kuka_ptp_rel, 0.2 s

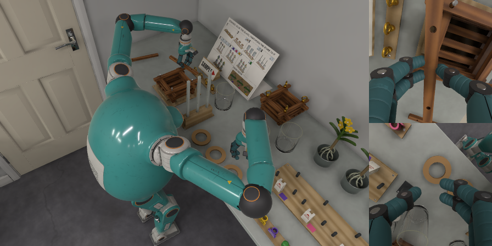R joints 95 102 -68 134 112 -90 -80, 305 -313 206, -1 -1 -100, -70 71 0, 25, tips 0 -22 146, 12 21 147, -12 20 146. L joints 90 85 -75 104 -79 86 -128, 447 351 147, -1 1 -100, -97 -24 1, 12, tips 0 15 145, 12 -14 147, -12 -14 147. Torso joints 474. Base. Camera -232 -705 1178, 34 53 -78, 85 -53 1

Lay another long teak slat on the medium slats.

R: GRIP(25.2)
L: PTP_REL {A1 1.43, A2 -3.93, A3 -0.06, A4 -0.50, A5 -0.44, A6 0.67, A7 -4.54}
L: GRIP(0.5)
